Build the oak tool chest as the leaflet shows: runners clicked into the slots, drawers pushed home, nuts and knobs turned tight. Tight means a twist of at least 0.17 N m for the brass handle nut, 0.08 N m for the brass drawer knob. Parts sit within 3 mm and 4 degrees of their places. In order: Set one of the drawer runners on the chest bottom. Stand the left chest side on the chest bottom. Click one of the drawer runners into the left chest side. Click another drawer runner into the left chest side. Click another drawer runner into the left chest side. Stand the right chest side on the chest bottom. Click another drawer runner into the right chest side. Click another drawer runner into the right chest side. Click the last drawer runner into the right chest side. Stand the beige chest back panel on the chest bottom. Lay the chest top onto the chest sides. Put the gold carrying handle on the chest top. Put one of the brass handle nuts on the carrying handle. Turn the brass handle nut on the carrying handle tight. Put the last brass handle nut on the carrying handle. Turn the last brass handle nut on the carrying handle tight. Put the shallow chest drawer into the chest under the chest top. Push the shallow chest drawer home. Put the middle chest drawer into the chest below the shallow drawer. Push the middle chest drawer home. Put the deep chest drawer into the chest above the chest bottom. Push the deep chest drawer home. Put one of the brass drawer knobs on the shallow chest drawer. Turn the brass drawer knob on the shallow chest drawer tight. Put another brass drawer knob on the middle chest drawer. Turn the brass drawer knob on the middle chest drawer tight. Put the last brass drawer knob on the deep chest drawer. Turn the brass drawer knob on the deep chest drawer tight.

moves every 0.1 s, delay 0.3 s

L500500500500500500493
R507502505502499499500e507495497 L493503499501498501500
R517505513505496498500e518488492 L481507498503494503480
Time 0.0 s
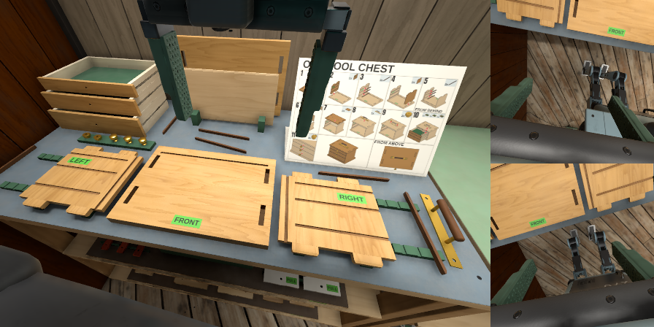C546 R501529292500600500597500477110e569508279 L424521281500600500598500479110e372492230 E513546

R528507521509494497500e529484487 L469514497506490505500e488519480
R536509527512492496500e536482482 L460520496508487505464e492518463
R541509531514491496500e539489483 L458527496508486503500e497517451
R541509531515491497500e538501487 L459533498507487500460e497522455
R539510531515491498500 L467538505507490497466e493529469
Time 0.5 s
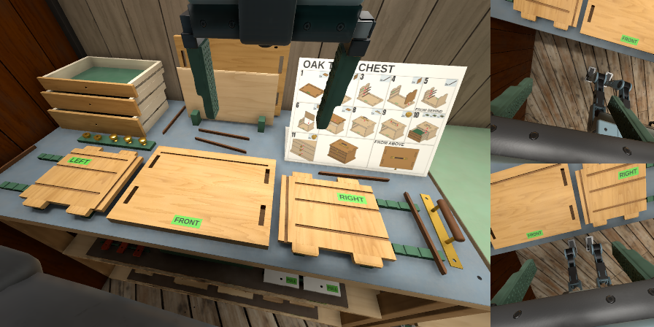C546 R510531299503600509599498484110e576504276 L414526280495600506599506490110e368498226 E513546

R537511533515491499500 L478543513507493494464
R536511533515491499500 L493545522506496491500
R535511532515491500500 L508542529506500489479
R535511532515492501500 L520536534505503489500
R534511531515492502500 L528530536505506491495
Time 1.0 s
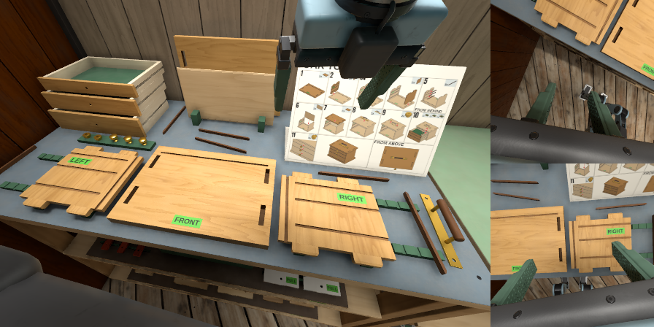C546 R532537317503593537600497501110e597506269 L396546283498598518600500510041e365512207 E513546

R528510527514493502500 L534524536504507492500
R522507520511495501500 L539519535503508493500e489520552
R513503512507497501500 L541515534503508495500
R505501505 L542513532503508496500
L543511530502508498500
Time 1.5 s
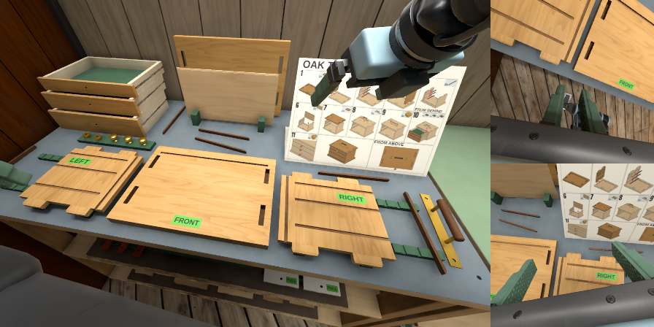C546 R548543332494580560599497515110e615518262 L409563302517595525598482501022e359520221 E513546

R500500500500500500500 L542510528502507499500
L541510528502507501500e523551568
L541511529503506503500e532542564
L540511532504505506500e540533561
L536514535504504510500e545527556
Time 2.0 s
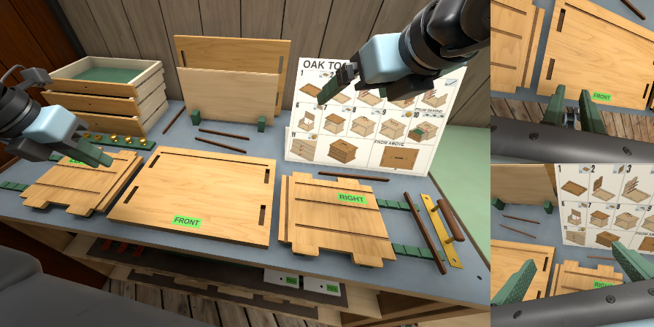C546 R551543334492577563599497517110e619521260 L432570319525593525596478486022e359541257 E513546

L527512536505502511500e540516543
L514508531506500510500
L505504522505499508500
L501501510
hold
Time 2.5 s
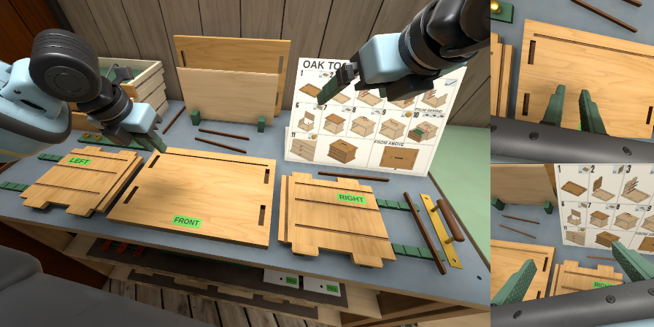C546 R551543334492577563599497517110e618521260 L450577337513595530597494478022e380558288 E513546

hold
hold
B501503504
B504510512
L498501501 B507517521
B510523528
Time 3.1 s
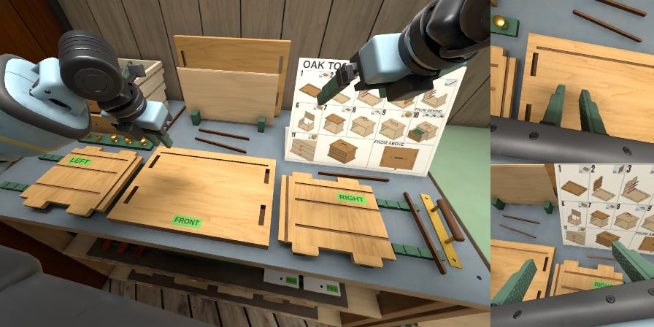C546 R551543334492577563599497517110e618521260 L451577341507594533598500478022e384559293 E513546

B512528534
B513532538
B513534541
B513533541
B512531538
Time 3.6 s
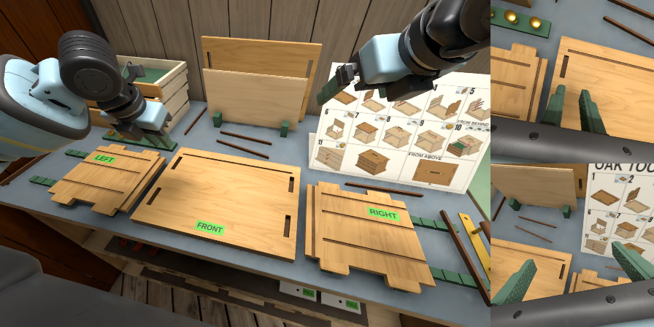C546 R551543334492577563599497517110e618521260 L450578341507594533598500478022e384559292 E513546

R501500499 B511528533
B509523528
B507516521
B504509512
hold
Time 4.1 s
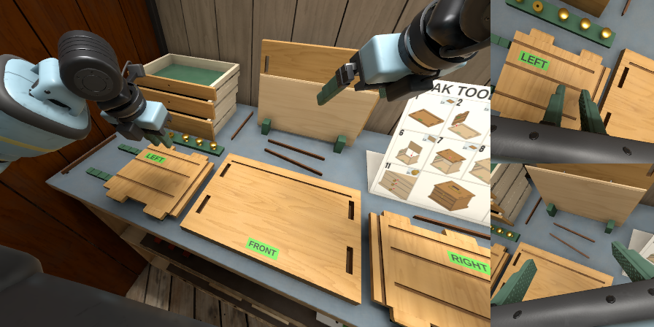C546 R551543334492577563599497516110e619521260 L451578341508594533598500478022e384559292 E513546

hold
hold
hold
hold
hold
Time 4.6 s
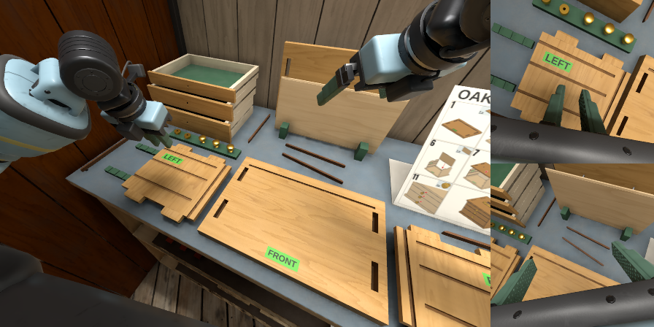C546 R551543334492577563599497516110e618521260 L451578341507594533598500478022e384559293 E513546

hold
E500499
E507486
E521458
E538424
E551398
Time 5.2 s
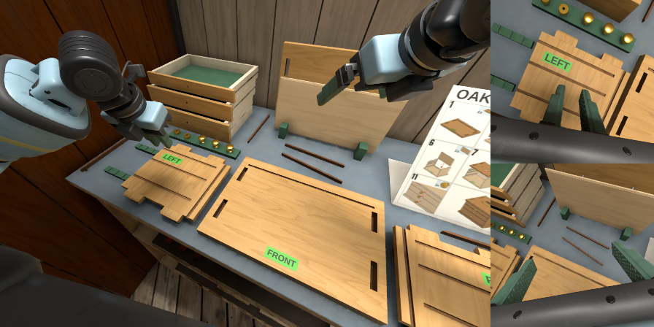C546 R551543334492577563599497517110e618521260 L451578341507594533598500478022e384559293 E513546

E556389
E550399
E536429
hold
hold
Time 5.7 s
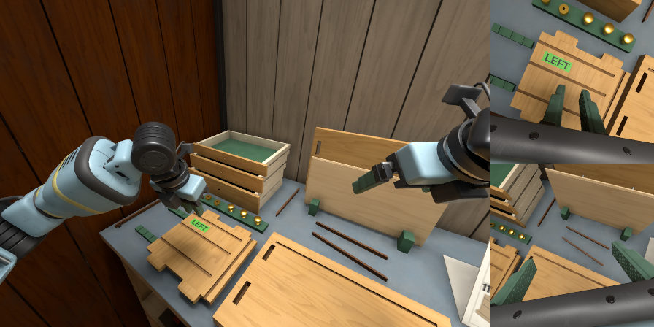C524 R570552320504577564600497497110e622529234 L473586346514594531592500460022e398567311 E524524

hold
hold
hold
hold
L499501502500500501500
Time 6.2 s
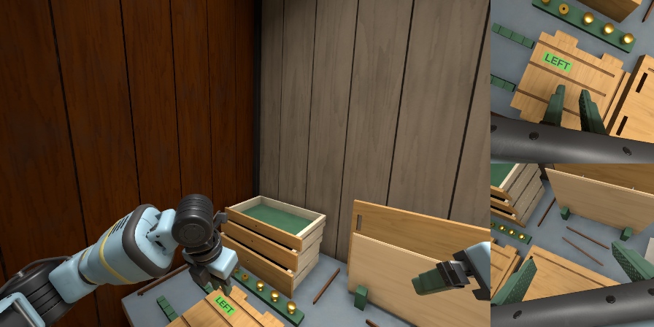C510 R581557311512577563599497485110e622535219 L488592349517594529586500449022e410573323 E531510

L493504511501500504500
L487507521501501508500
L482510532501501512500e500490502
L479512540501501515500e504487504
L476512544501500517500
L475511543500500517500
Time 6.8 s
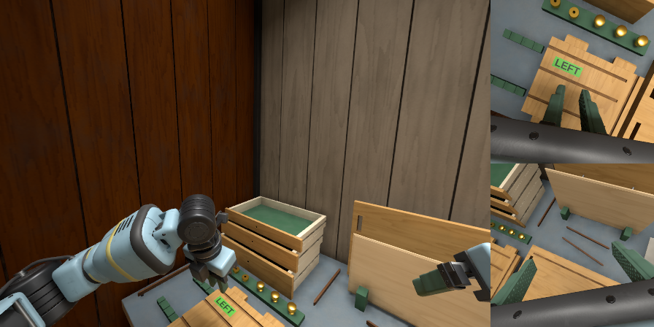C510 R581557311512577563599497485110e622535219 L484594355510595529585508448022e410573324 E531510

L475509543500501516500
L474507543499501516500
L474506540497500516500
L473506538496500517500
L474507533496500517500
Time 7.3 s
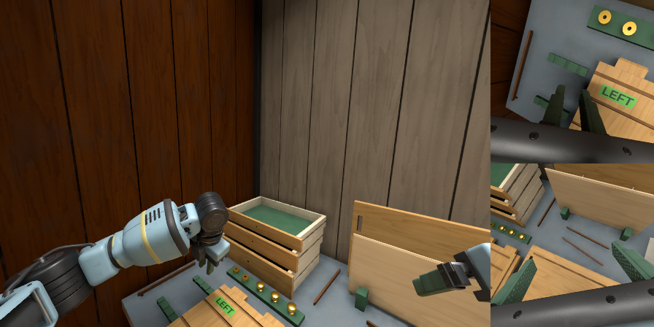C510 R581557311512577563599497485110e622535219 L470600378481594529578532446022e415569326 E531510

L476508527496500516500
L477512519495500515500
L479516513496499513500
L483520509498500508500
L486520506499500503500
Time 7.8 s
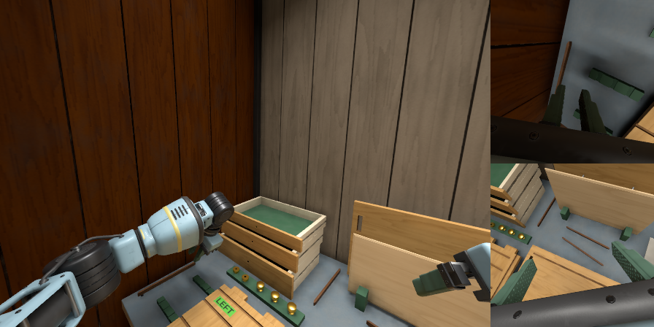C510 R581557311512577563599497485110e622535219 L456604396453586520566549443022e427566330 E531510

L491512502e495501499
hold
L501500500
hold
hold
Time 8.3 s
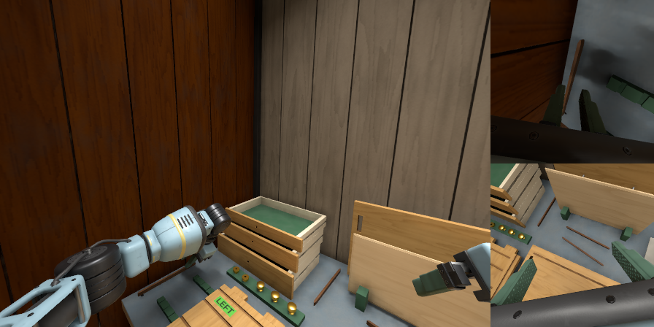C510 R581557311512577563599497485110e622535219 L448612399445582516561553441022e430568330 E531510

L495509504500500499495
L490517507500500499491
L488520507
L488518506
L489514503
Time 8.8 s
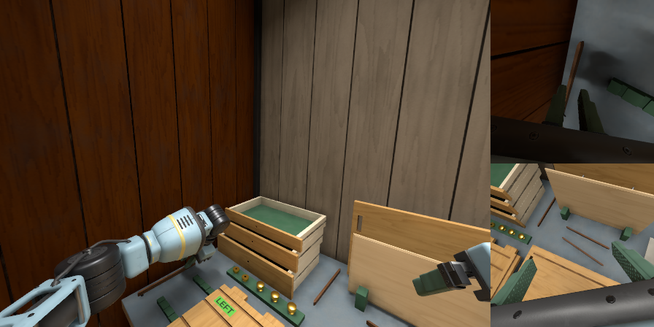C510 R581557311512577563599497485110e622535219 L447614400445582516562553442013e430568330 E531510

L489511500
L490510499
L491508499
L495505499
L496504500
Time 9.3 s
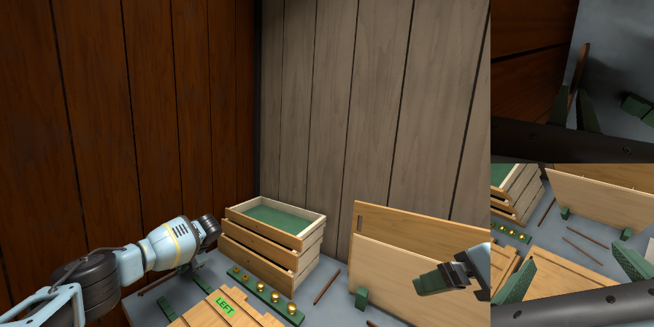C510 R581557311512577563599497485110e622535219 L440622402445582517562553441013e428572329 E531510

hold
hold
L496504500499500501487
hold
hold
hold
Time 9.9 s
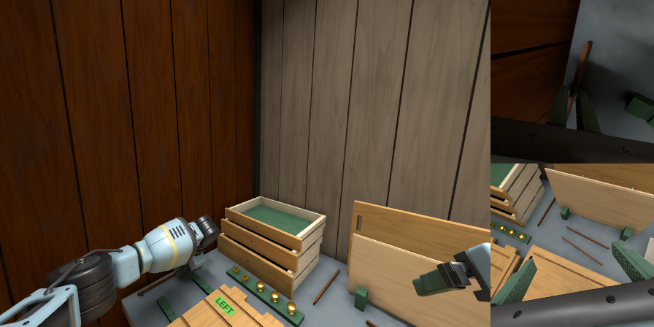C510 R581557311512577563599497485110e622535219 L439623402446582517562553442013e426572329 E531510

hold
hold
E491502
E467506
E434513
E405519
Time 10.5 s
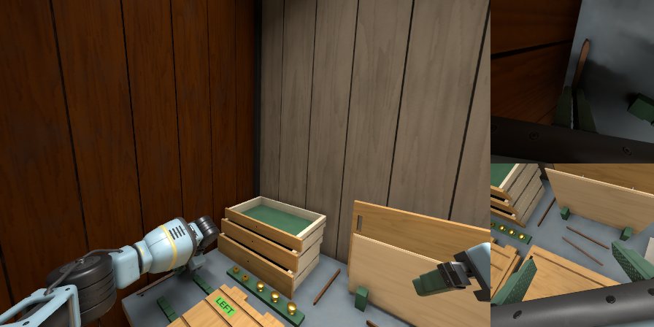C510 R581557311512577563599497485110e622535219 L438623402445582517562553442005e426572329 E531510

E391523
E397521
E422516
hold
hold
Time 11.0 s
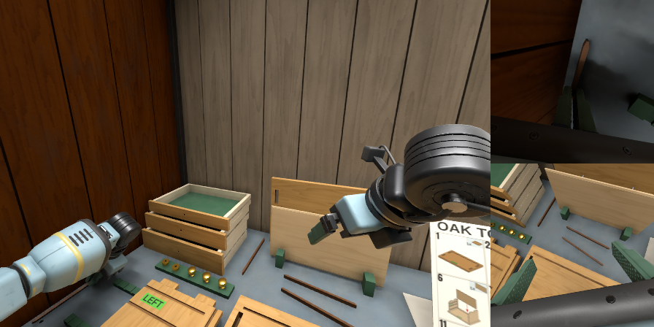C515 R541555335486577562597497525110e615533267 L374621362443582494580553471005e392570290 E508515

hold
hold
hold
hold
hold
R509497498501501502500 L508492501
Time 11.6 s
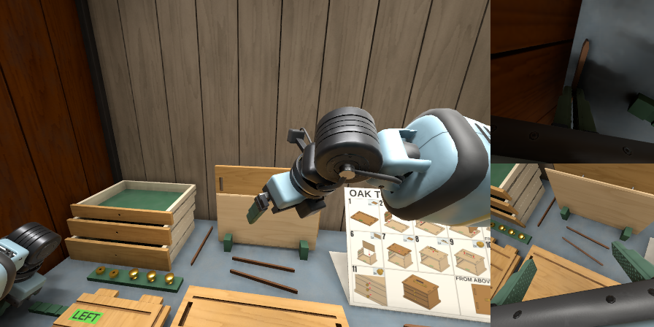C517 R518554341473577558589497545110e604532290 L349621332446582482584553488005e381569265 E496517

R520494496502503504500 L516481504500500499500
R532491493503504507500 L524472505502500495500
R538490491503505508500 L529472504504501490500
R539489491503505508500 L532477501505501486500
R537490491503504508500 L536483498506500484500
R531492493503503507500 L543486496507500483500e490497489
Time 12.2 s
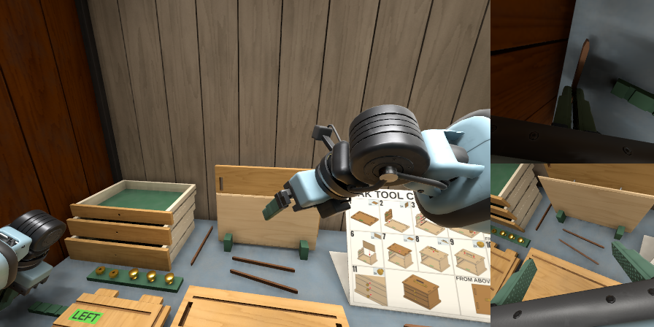C517 R528551338470573562591503541110e613534285 L356612333450585484587549489005e381567265 E496517

R523494495502503505500 L550487493507500483500e491500490
R512497497501502503500 L554487492506501484500e493498492
L555488491504501486500e495495495
R500500501 L555488491503500487500e498494499
L555488491503500488500e499494500
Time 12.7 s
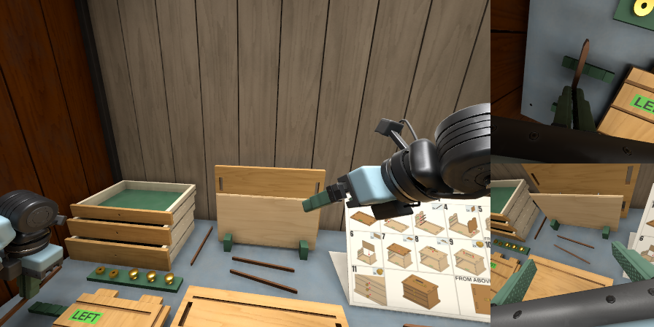C517 R544547335466566567593512535110e629539272 L380603332477597496597523493005e377565261 E496517

L555487491503501490500e502495503
L555488491502501491500e505499506
L554488492502500492500
L554487493501500493500e511496513
L554487492501501493500e512489515
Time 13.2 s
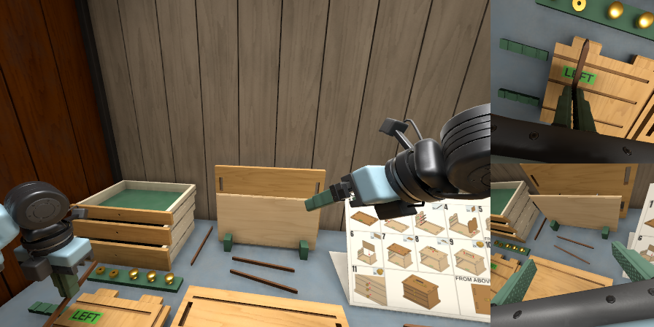C517 R545547335466565568593513535110e630539271 L410596327498600504600503492005e376563260 E496517

L555488492501501494500
L554489492500501495500
L554488493499501495500
L554490493499500496500
L554491493499500497500
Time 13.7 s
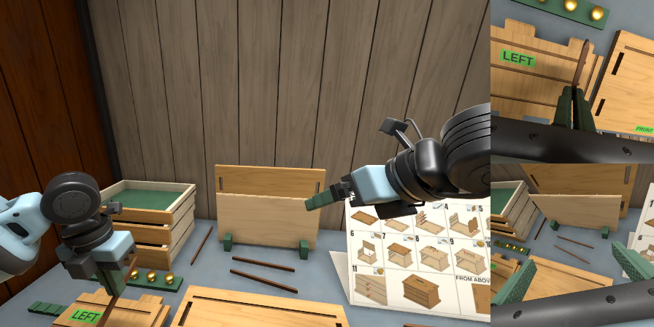C517 R545547335466565568593513535110e630539271 L440589324510599506599491491005e382560267 E496517

L553493493498501497500e532494521
L554495493497501498500e534491520
L554498493497502499500e536485519
L553502493496502501500e539487518
L552506494494501502500e545493517
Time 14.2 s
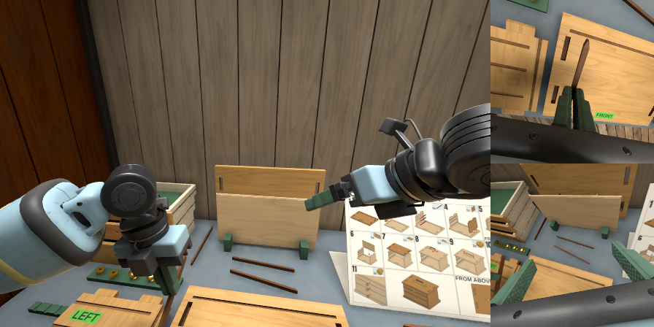C517 R545547335466565568593512535110e630539271 L469585320516599503598485491005e398559280 E496517

L550513493492502504500
L543524494491503506500
L535535494489502508500
L523543495488502509500
L513547496490503509500
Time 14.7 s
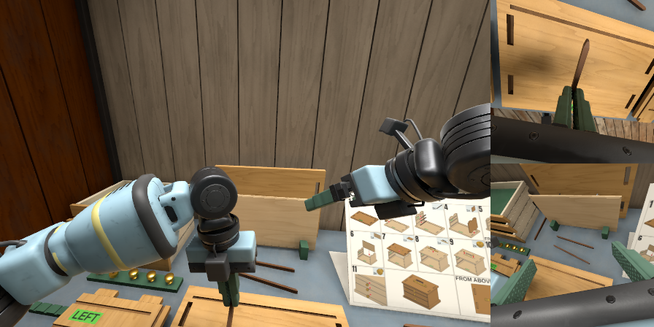C517 R545547335466565568593513535110e630539271 L497588317511599491599488489005e421554290 E496517

L505542498494502506500
L501532499
L500517500
hold
L500500500
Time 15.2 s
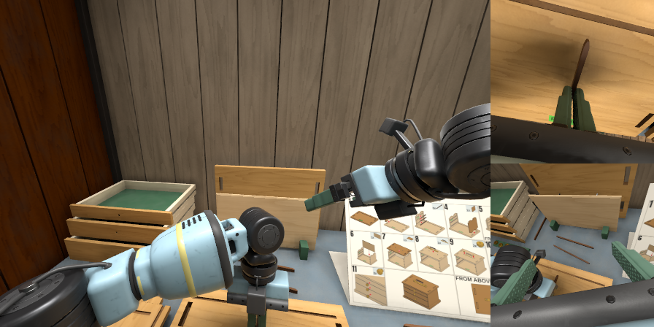C517 R545547335466565568593513535110e630539271 L506611315497597474599500486005e441563291 E496517

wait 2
L500501501
L500503501
L500504500499499500500
L500504500
L500500500500500500500
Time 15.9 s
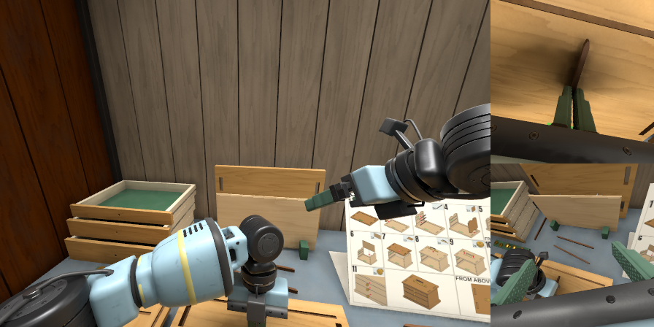C517 R545547335466565568593513535110e630539271 L506614315497597475599500486005e442566291 E496517

hold
hold
hold
hold
hold
L500500500500500500519
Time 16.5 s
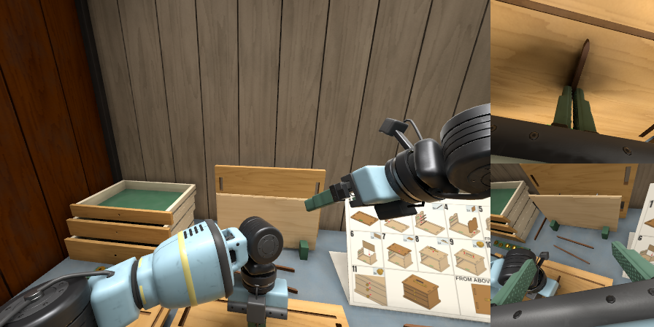C517 R545547335466565568593513535110e630539271 L506615315497597474599500487005e442566291 E496517

hold
hold
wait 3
L500487500
L499475500501501501500e499476503
L497469503505505502500e496468502
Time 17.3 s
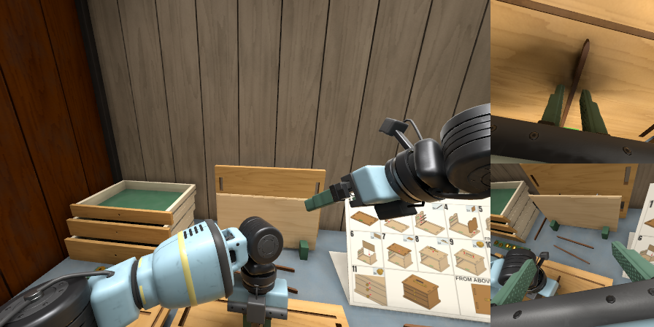C517 R545547335466565568593513535110e630539271 L506615315497597474599500487024e442566291 E496517

L492468507509508502500e493472501
L486472511511510502500e488470500
L480477514512511503500e485469499
L474481518512512504500e482476498
L470484521511512504500e479483497
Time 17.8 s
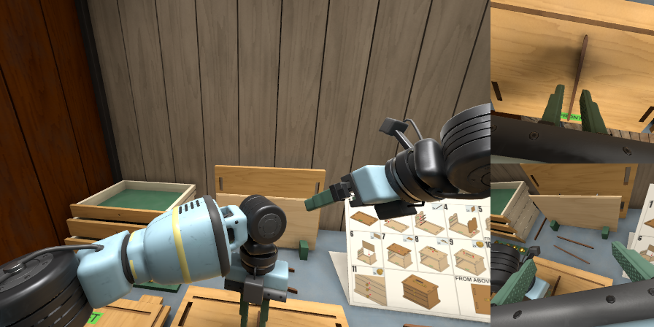C517 R545547335466565568593513535110e630539271 L504601317493598484598504478024e440555292 E496517

L466487524511512505500
L464488525512512505500
L462491526511512506500
L461491526511511507500
L461490526511511507500
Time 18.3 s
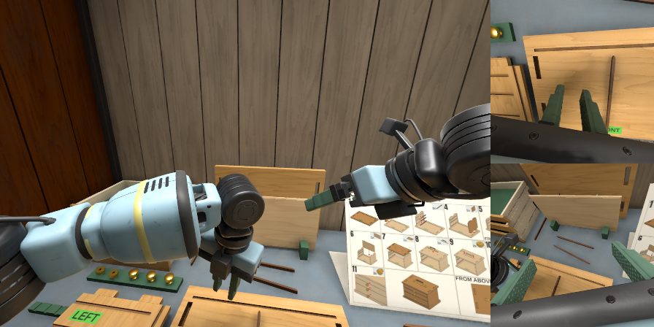C517 R545547335466565568593513535110e630539271 L488591328484598508590518459024e429543290 E496517

L461489526511511507500e473491491
L462489525511511508500e475491490
L465488524510511508500e478491490
L472490519508509507500
L481491514506506505500
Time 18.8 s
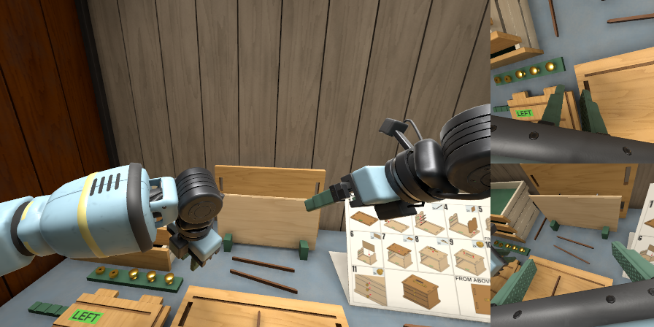C517 R545547335466565568593513535110e630539271 L466586342476592532576539447024e415539286 E496517

L490495507504503503500
hold
L500500500500500500500
hold
B499500500
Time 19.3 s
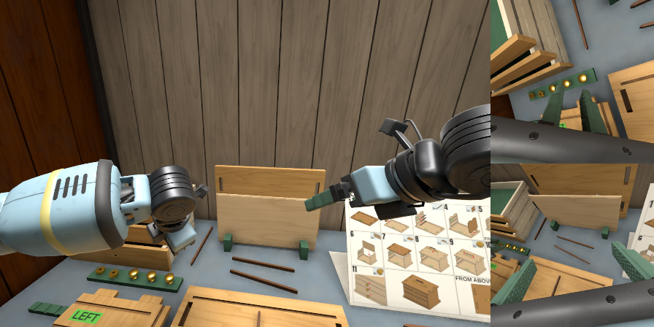C517 R545547335466565568593513535110e630539271 L455581349472584546564552444024e406536282 E496517

B493504500
B481511500
L499499497 B468518501
B457523501
B451527501
B451528500
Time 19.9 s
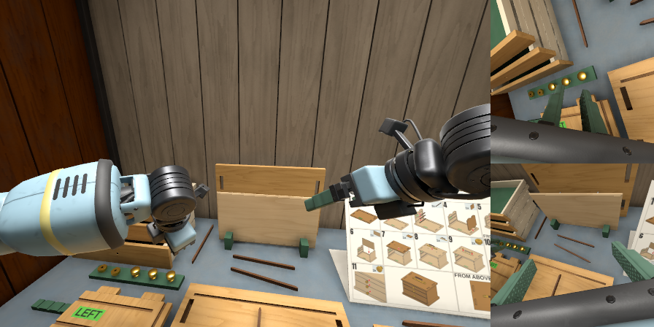C517 R545548335466566567593513535110e629539270 L455582349472585545564552443024e406536281 E496517

B454526500
B461521501
B472515501
B485508500
hold
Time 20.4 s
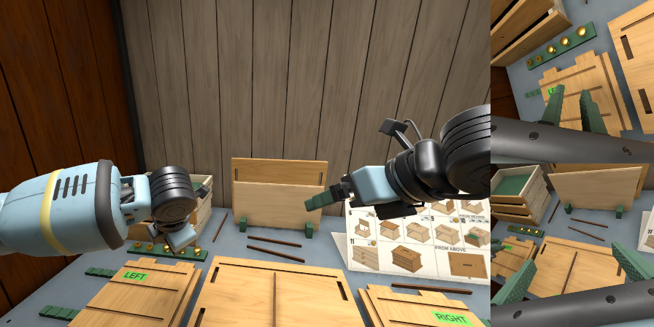C517 R545547335466565568593512535110e630539271 L455581349472585545564552444024e407536283 E496517

hold
hold
hold
hold
hold
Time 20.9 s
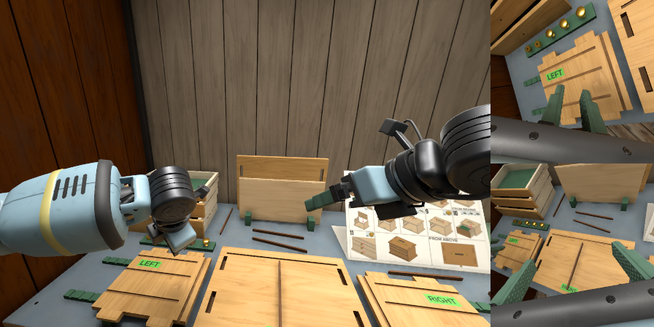C517 R545547335466565568593513534110e630539271 L455582349472585545564552443024e406536282 E496517

hold
L498502498504500503500
L495504495508499506500
L491507491511499508500
L488509488513500510500
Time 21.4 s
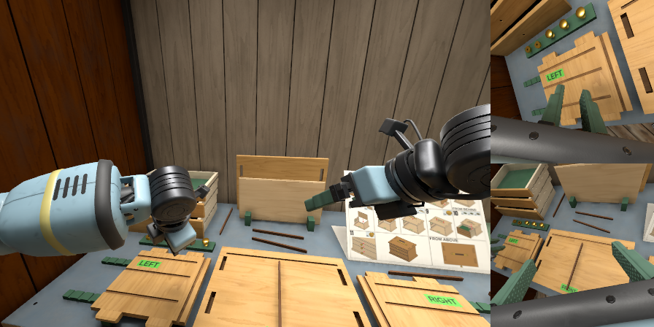C517 R545547335466565568593513535110e630539271 L455581349472585545564552443024e406536282 E496517

L485512483514501510500
L484514480514503510500
L483518478514504511500
L483521476513506511500e487507495
L484524475512509509500
